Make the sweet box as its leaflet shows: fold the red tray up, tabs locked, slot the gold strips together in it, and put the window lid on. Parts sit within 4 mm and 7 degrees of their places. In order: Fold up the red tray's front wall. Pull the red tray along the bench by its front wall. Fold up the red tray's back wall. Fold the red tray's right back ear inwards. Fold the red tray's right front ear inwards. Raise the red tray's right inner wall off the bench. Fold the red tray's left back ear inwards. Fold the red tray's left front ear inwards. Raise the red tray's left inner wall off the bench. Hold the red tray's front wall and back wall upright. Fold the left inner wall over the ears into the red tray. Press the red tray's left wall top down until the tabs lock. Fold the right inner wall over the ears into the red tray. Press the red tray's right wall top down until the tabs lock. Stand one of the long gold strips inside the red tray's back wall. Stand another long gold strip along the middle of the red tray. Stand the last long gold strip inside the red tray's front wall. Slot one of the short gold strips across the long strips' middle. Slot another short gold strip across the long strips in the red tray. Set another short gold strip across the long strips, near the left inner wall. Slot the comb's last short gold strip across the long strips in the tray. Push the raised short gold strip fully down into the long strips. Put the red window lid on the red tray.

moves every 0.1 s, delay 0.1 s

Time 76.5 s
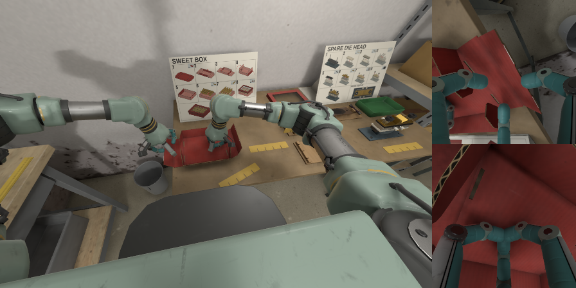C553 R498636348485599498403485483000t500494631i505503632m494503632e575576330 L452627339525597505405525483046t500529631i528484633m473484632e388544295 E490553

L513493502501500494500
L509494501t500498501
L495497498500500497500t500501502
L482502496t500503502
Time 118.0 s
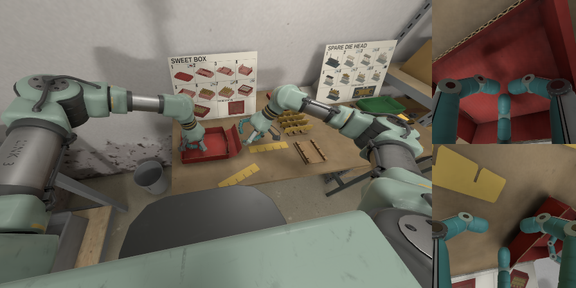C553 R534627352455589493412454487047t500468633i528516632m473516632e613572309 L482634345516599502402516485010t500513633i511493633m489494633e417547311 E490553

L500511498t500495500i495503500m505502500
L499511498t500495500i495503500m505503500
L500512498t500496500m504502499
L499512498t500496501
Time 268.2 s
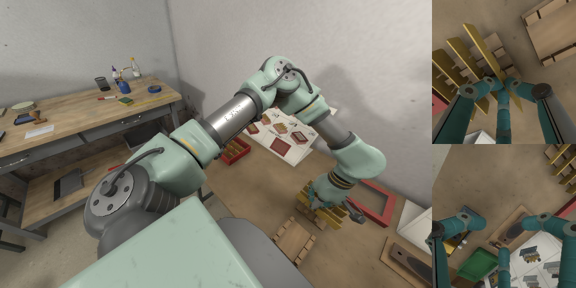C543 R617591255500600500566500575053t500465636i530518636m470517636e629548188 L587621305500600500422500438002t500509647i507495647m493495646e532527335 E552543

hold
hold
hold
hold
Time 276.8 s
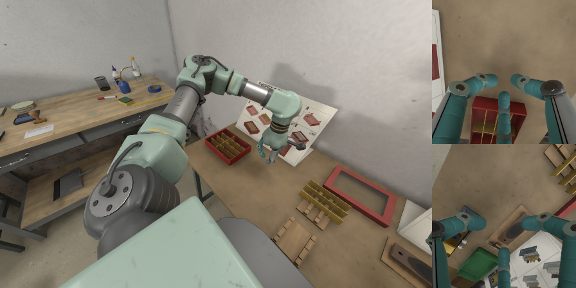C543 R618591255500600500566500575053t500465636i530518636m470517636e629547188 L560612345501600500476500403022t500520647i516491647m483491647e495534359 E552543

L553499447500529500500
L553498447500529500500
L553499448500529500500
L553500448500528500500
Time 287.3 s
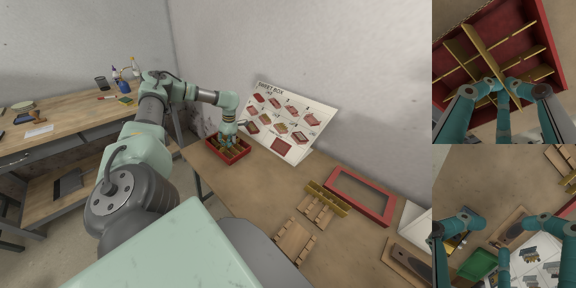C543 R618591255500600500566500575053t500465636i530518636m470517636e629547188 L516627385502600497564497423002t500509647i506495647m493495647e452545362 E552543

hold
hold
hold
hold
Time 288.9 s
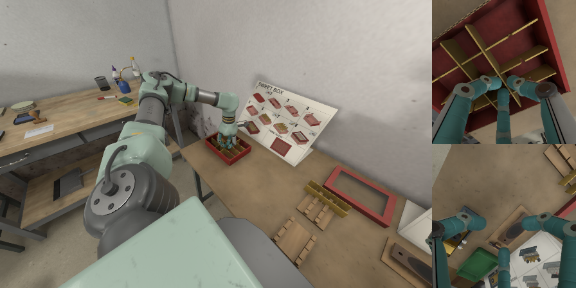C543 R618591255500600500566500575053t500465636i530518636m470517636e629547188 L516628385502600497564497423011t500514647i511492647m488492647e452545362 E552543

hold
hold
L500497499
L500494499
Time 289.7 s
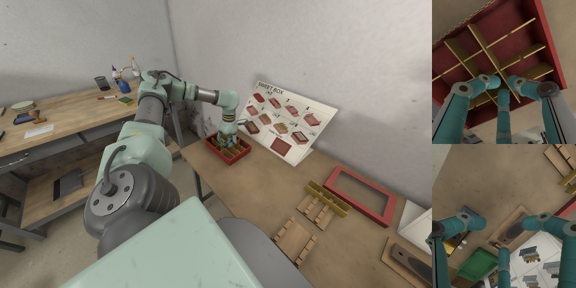C543 R618591255500600500566500575053t500465636i530518636m470517636e629547188 L516624385502600497564497423012t500514646i512493647m488492647e451543362 E552543

hold
hold
Lm500501500
hold
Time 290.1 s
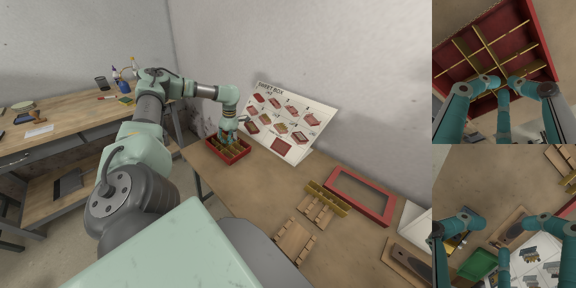C543 R618591255500600500566500575053t500465636i530518636m470517636e629547188 L516621385502600497564497423012t500514646i512493647m488492647e451543362 E552543

L503492495501502500500t500505500i504498500m495498500
L512476488501507500500
L525466478501514500500i504498500
L541470466501522500500e533480503
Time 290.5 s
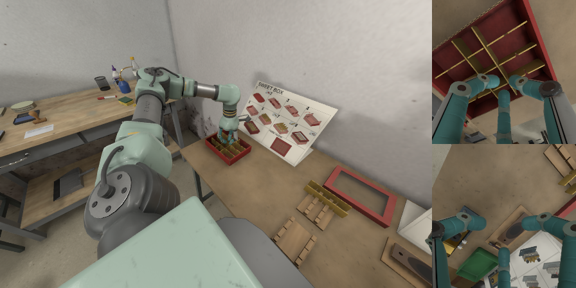C543 R618591255500600500566500575053t500465636i530518636m470517636e629547188 L518618383502600498561497421020t500518646i515491647m484491646e452541361 E552543

L552483457501528500500
L559494452501531500500
L560498451501532500500
L560499450501532500500
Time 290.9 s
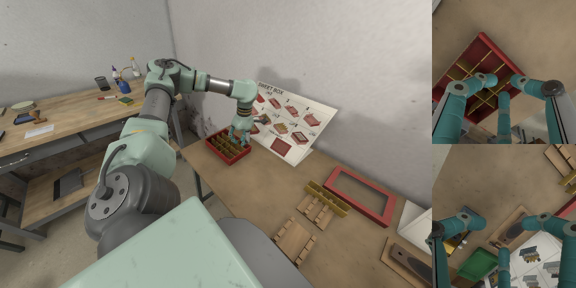C543 R618591256500600500566500575053t500465636i530518636m470517636e629548188 L534612371501600498535498406022t500519646i517490647m483491647e468536363 E552543

L559499450501532500500
L560499450501532499500
L560499450500532499500
L560499450500532499500
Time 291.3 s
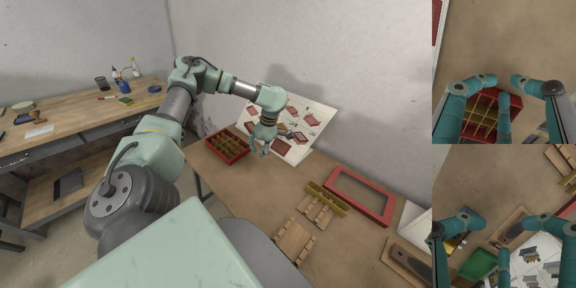C543 R618591255500600500566500575053t500465636i530518636m470517636e629548188 L554613355501600499499499400022t500519646i517490647m483491647e488535361 E552543

L560499450500532500500
L560499451501532500500
L559499451501532500500
L559498451501532500500
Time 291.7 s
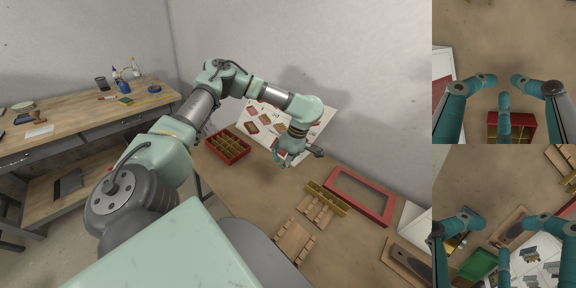C543 R618591255500600500566500575053t500465636i530518636m470517636e629548188 L574613339500600499464500407022t500519646i517490647m483491647e509536354 E552543

L559499451501532500500
L559501451501532500500
L554508455500529500500
L540522465500522499500
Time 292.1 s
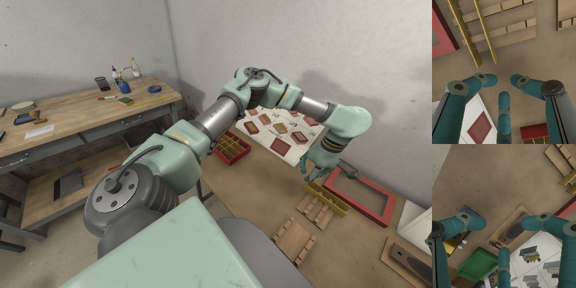C543 R617591255500600500566500575053t500465636i530518636m470517636e629548188 L593613324499600500433500426022t500519646i517490647m483491647e529540342 E552543

L525529478500514499500
L510524490500507499500
hold
L499502500
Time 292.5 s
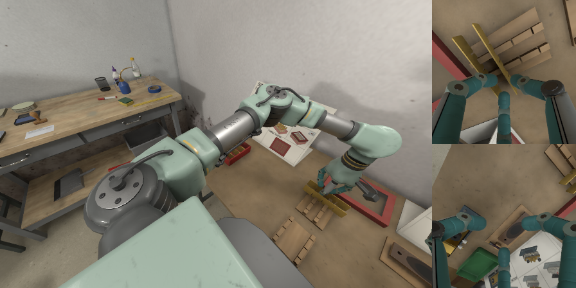C543 R617591255500600500566500575053t500465636i530518636m470517636e628548188 L602621316499600500422500437022t500519646i517490647m483491647e536547337 E552543

hold
hold
hold
hold
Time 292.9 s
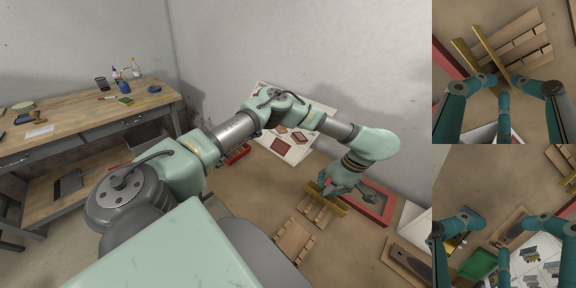C543 R617591255500600500566500575053t500465636i530518636m470517636e629548188 L602621316500600500422500438022t500519646i517490647m483491647e536547337 E552543

hold
L497499501
hold
L497499501
hold
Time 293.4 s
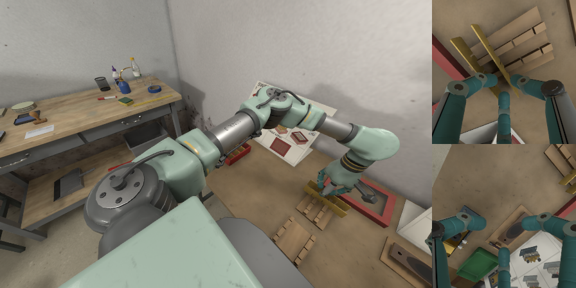C543 R617591255500600500566500575053t500465636i530518636m470517636e629548188 L602622317500600500422500438022t500519646i517490647m483491647e536547337 E552543

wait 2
L499504501
L500510501
L500516501
L500518500
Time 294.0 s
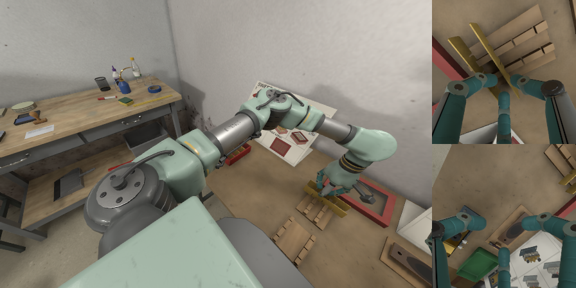C543 R617591255500600500566500575053t500465636i530518636m470517636e629548188 L602624317500600500422500438022t500519646i517490647m483491647e536549337 E552543

L499516500
L498514500
L498508500
hold
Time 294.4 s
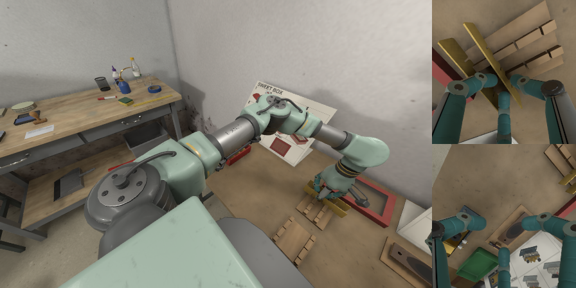C543 R617591255500600500566500575053t500465636i530518636m470517636e629548188 L602630317500600500422500438022t500519646i517490647m483491647e536553336 E552543

hold
hold
Lt500496500i496502500m504502500
Lt500495500i496503500
Lt500495500i496503500m504502500
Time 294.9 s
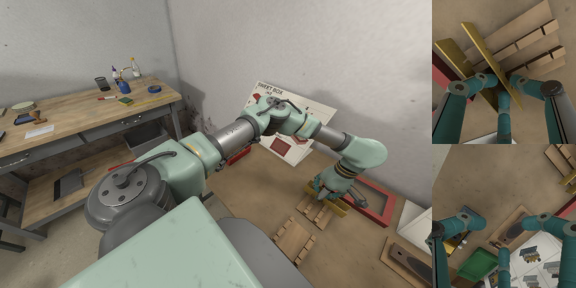C543 R617591255500600500566500575053t500465636i530518636m470517636e629548188 L602630317500600500422500438017t500516646i514492647m486492647e536553336 E552543

Lt500495500i495503500m505502500
Lt500495500i495503500m505502500
Lt500495500i495503500m505503500
Lt500495500i495503500m505503500
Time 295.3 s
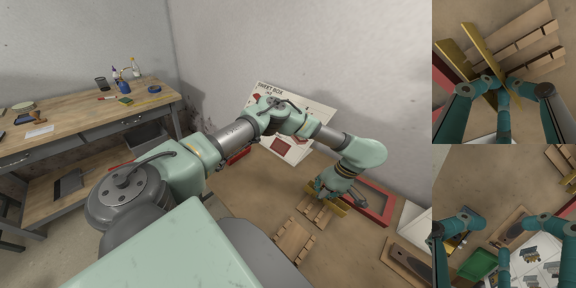C543 R617591255500600500566500575053t500465636i530518636m470517636e629548188 L602630317500600500422500438006t500510647i510495647m491494647e536553336 E552543

Lt500501500i499500500m505503500
Lt500498499i497502499m502502499
Lt500495497i494504496m504504496
hold
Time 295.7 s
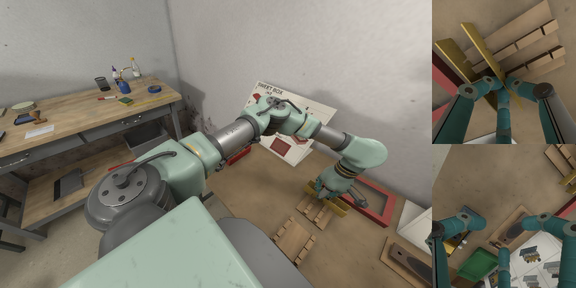C543 R617591255500600500566500575053t500465636i530518636m470517636e629548188 L602630317500600500422500438002t500510647i507495647m493495647e536553336 E552543

Lt500495498m504503497
Li496503498
L498496500
L498493500
L498486500
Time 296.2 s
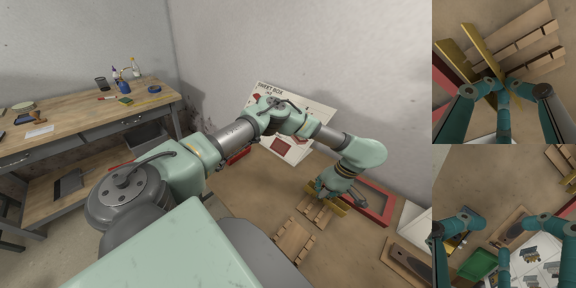C543 R617591255500600500566500575053t500465636i530518636m470517636e629548188 L602630317500600500422500438002t500510647i507495647m493495646e536553336 E552543

L499478500
L499466500
L499459500
L498467500
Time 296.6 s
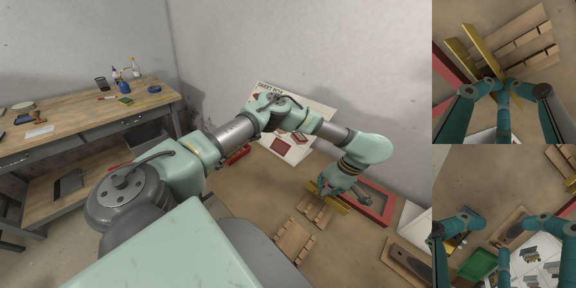C543 R617591255500600500566500575053t500465636i530518636m470517636e629548188 L602623317500600500422500438002t500510647i507495647m493495646e535547337 E552543

hold
L498493499
hold
hold
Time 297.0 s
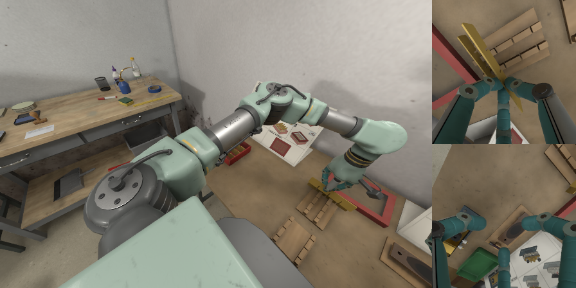C543 R618591255500600500566500575053t500465636i530518636m470517636e629548188 L602616317500600500422500438002t500510647i507495647m493495646e535544337 E552543

hold
L480498516500492499500
L461497531500483499500
L444497546500476499500t500495498m503503499
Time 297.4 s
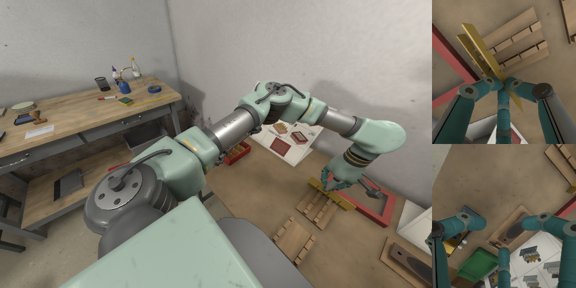C543 R617591256500600500566500575053t500465636i530518636m470517636e628548188 L598616321500600501426501433002t500510647i507495647m493495646e531543341 E552543

L439496549500473499500
L439497550500473500500
L440497549500473500500
L440497548499473500500
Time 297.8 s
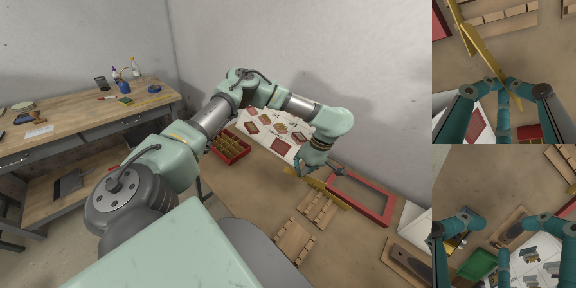C543 R618591255500600500566500575053t500465636i530518636m470517636e629548188 L579615336501600501449501414002t500509647i507495647m493495647e512539353 E552543

L440497548499473499500
L440497548499473499500
L440497549500473500500
L440497549500473500500
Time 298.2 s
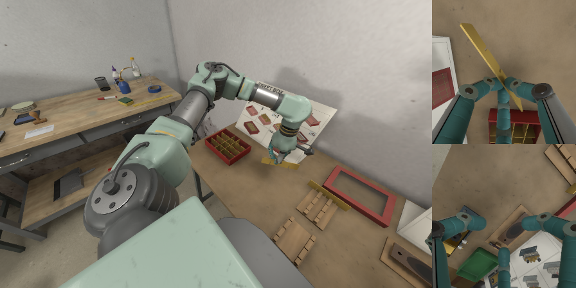C543 R618591255500600500566500575053t500465636i530518636m470517636e629548188 L560615352502600500478501403002t500509647i507495647m493495647e490538361 E552543

L440497549500473500500
L440497548500473500500
L440497548500473500500
L441496548500473499500
